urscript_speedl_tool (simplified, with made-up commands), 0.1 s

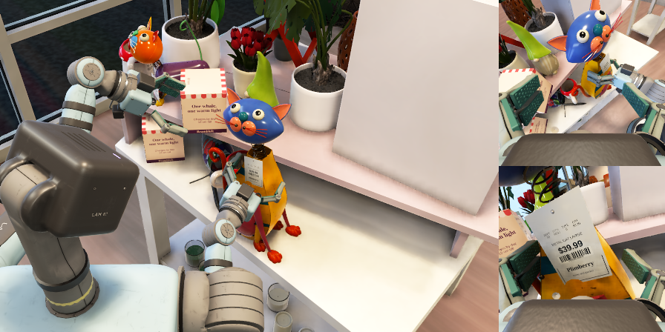R 53 868 911, 42 0 91, 87 29 -40, 120. L -132 678 905, 79 57 25, 17 19 -97, 120. Camera 1101, 2 68 73, 100 -3 0

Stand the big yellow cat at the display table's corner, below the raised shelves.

right: speedl(in_tool([0.005, -0.006, 0.005, 0.02, 0.00, 0.03]), a=5)
right: rq_move(85)
left: speedl(in_tool([0.000, 0.000, 0.000, 0.00, 0.00, 0.00]), a=5)
left: rq_move(0)
